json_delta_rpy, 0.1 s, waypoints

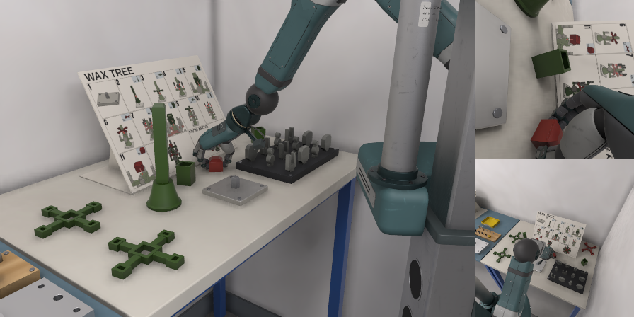R 344 519 820, 49 4 -87, -11 99 -2, 32, tips 15 24 124, 21 70 125, 4 72 125. Base. Camera -727 365 1220, 94 8 -34, 9 -100 1

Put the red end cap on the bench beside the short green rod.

{"arm": {"position": {"x": 0.0, "y": 0.0, "z": 6.0}, "rotation": {"roll": 0.0, "pitch": 0.4, "yaw": -0.2}, "grip": 0.19, "thumb": {"thumb_x": 0.9, "thumb_y": 10.1, "thumb_z": -2.1}, "index": {"index_x": -0.3, "index_y": -7.3, "index_z": -1.7}, "middle": {"middle_x": 0.0, "middle_y": -3.1, "middle_z": -0.9}}, "base": {"forward": 0.0, "left": 0.0, "turn_left": -0.1}}
